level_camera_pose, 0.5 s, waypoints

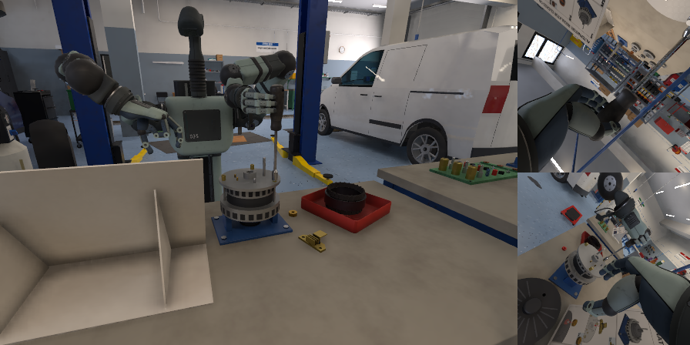R -224 142 601, 21 98 4, 96 -22 20, 53, tips 13 7 104, 20 72 105, 6 72 106, -8 34 55. L 39 54 618, 87 2 -50, 50 1 87, 26, tips 13 -18 105, 18 -56 105, 3 -57 104, -10 -57 102. Base. Camera 384, 0 33 95, 100 -1 0
R444536400521598504596478520053t500500500i500500500m500500500r500500500 L510513405587502450550501587026t500500500i500500500m500500500r500500500 B500500500

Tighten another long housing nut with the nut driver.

Rr500500499 L510514404594502467533501595011t503464485i498516495m500508498r500502500
